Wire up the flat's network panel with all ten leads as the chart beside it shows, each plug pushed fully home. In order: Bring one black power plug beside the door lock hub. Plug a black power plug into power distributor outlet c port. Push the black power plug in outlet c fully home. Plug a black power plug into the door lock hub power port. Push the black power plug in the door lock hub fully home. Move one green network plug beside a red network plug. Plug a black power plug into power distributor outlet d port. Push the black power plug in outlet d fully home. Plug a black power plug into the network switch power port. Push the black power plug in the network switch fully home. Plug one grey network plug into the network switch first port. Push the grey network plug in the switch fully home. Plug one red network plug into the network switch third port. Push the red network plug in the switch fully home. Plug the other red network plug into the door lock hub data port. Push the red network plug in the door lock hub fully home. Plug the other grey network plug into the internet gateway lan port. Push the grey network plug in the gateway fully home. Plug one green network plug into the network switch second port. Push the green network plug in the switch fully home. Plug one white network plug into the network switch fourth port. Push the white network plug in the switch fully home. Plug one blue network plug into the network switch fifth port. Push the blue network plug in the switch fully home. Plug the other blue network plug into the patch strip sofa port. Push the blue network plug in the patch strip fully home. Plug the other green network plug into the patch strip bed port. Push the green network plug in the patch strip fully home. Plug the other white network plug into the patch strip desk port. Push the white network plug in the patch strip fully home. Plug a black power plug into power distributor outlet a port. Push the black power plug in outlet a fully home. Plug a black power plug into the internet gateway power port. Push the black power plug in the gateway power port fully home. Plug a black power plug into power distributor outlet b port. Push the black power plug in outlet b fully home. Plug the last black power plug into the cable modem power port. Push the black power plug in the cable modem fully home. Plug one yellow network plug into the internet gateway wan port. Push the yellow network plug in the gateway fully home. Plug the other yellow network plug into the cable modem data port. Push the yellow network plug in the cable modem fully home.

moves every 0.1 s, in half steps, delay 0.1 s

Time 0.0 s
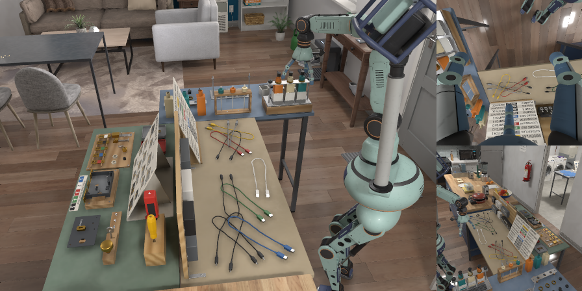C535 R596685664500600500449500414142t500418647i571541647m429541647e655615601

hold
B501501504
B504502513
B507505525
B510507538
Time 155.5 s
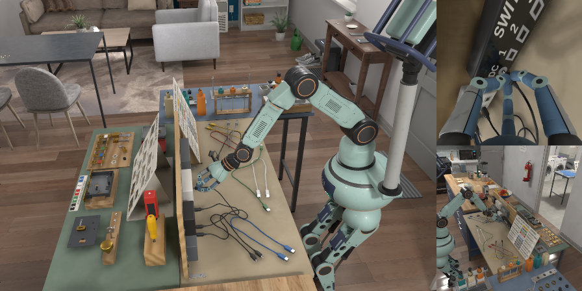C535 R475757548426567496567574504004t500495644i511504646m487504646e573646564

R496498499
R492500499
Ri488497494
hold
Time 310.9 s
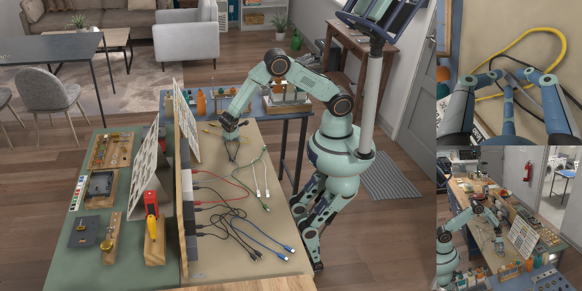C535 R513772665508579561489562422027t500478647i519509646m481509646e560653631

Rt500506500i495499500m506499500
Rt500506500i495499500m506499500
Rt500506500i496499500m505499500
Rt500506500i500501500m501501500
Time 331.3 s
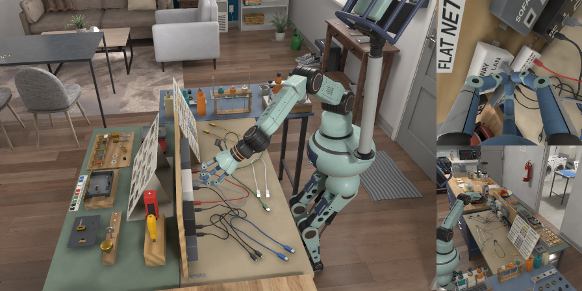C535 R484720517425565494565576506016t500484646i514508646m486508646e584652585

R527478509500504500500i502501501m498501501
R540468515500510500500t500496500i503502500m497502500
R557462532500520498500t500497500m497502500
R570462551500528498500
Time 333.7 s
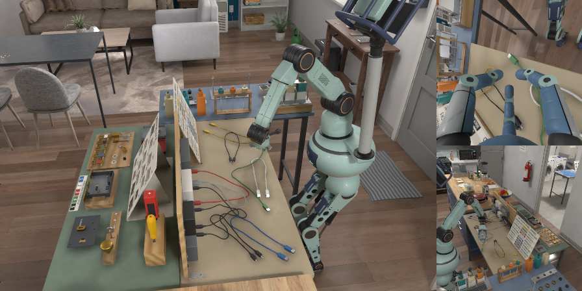C535 R550757627520568570481573434027t500479646i518511646m481511646e577641609

R510540522500504500500
R506530515500502500500
R501516506
hold
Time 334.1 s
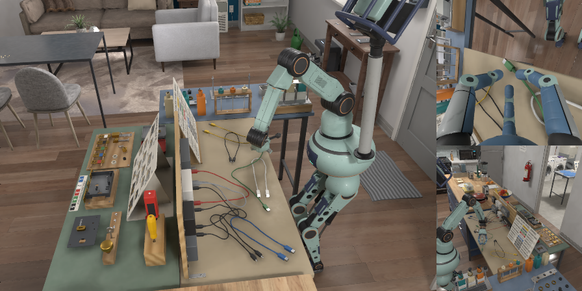C535 R551764630522568570480573435027t500479646i518511646m481511646e574644609

R500500500
hold
R502500502i500499500
R504500511t500503499i495497498m504498498
R506500523t500499500i500499500m499500500
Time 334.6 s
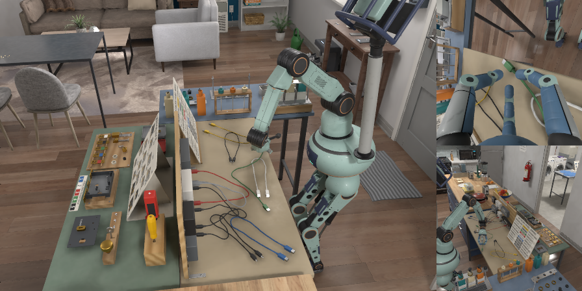C535 R552764631522568570480573435026t500479646i518511646m481511646e573645609

R510508534t500503499i496497498m504498499
R512516539t500499501i502501501m499501501
R509520528
R507524519500502500500
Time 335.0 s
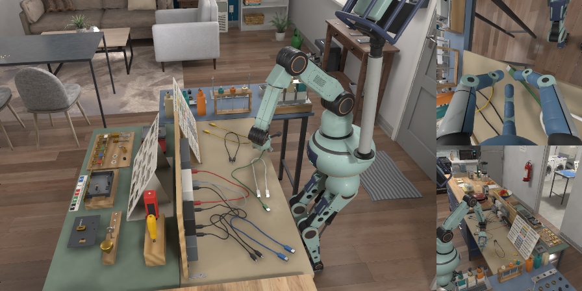C535 R554766638522568570480573435022t500480646i516509646m483510646e573644612

R504524511
R501520506
R500516502
R500512502
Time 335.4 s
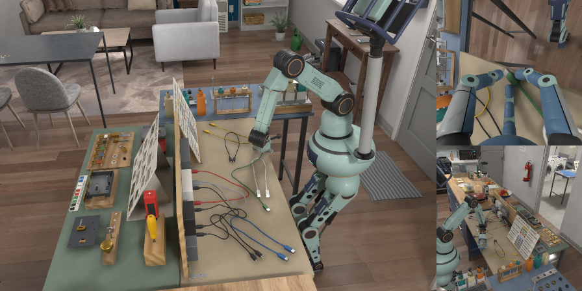C535 R555771640522568570479573435025t500480647i518510646m482511646e570647612

hold
hold
Rt500505500i496500501m503500501
hold
Rt500506500i496499501m503499501
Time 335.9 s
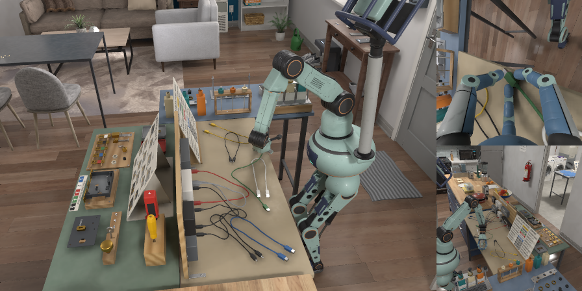C535 R555772640522568569479573435019t500483647i515507647m484508646e569648612

R500502500t500506500i495499500m504499501
Rt500505500i497500500m502500500
Rt500506500i499501500m500502500
Rt500506500
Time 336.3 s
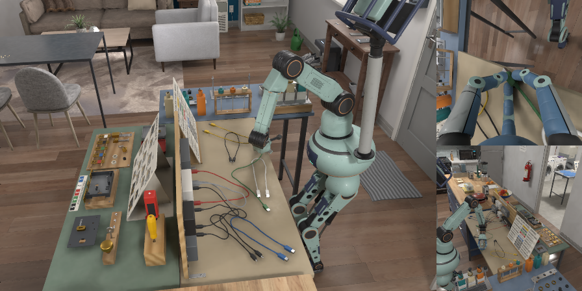C535 R555772640522568569479573435012t500489647i514506647m485506647e569648612

Rt500506500
Rt500503498i494498498m506499498
Rt500505496i489495495m510496496
Ri490496495m509496496
R500500500t500505497m509496496
Rt500505497i489496494m510496495
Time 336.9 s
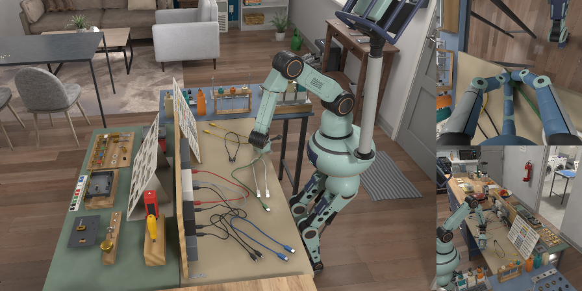C535 R555772640522568570479573435008t500493646i513506647m486506646e569648612

Rt500506497i488495494m511496495
Ri487495494m513495494
Rt500507497i486494493m514495493
R500498500t500507496i485494492m515494492
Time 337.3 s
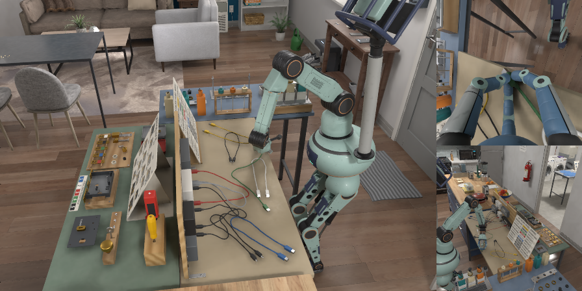C535 R555772640522568570479573435007t500494645i512505647m486506646e569648612

R498494498t500508496i484493491m516494492
R498490498t500508495i483493490m517493491
R500486500t500506497
R502478500
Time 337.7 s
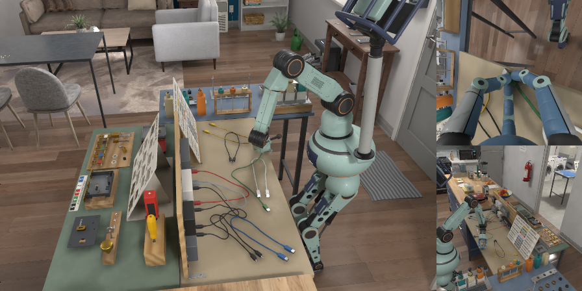C535 R554770640522568570479573435006t500495644i512505646m487506646e570647612

R500470500m517494491
R498466500i483494490
R496462499500498500500
R485444493500488500500
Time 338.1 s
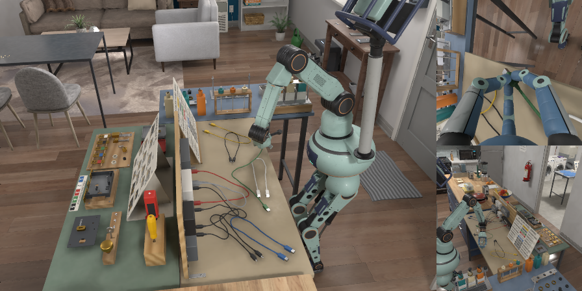C535 R554762640521569569480573434006t500495645i512505646m487506646e574641614

R470430485502478500500
R442436470502462500500
R416452455502448500500
R408470446502442500500t500505498i482495491m517495492
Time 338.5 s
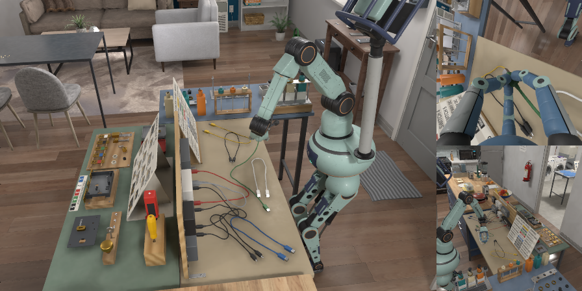C535 R541749634501568573499573432006t500495645i512505646m487506646e582635614

R412488442502440500500
R419496437502438502500
R428498435502438502500
R435498432502438502500
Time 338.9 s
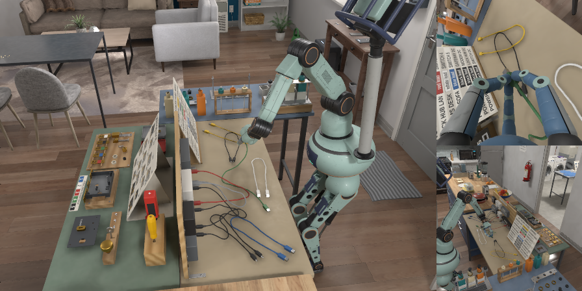C535 R524747622473568568525574437006t500496645i512506647m487507646e583635610

R439498431500438502500
R441500427500438502500t500503498i482495490m518495491
R446500426500438502500
R447500420500436502500
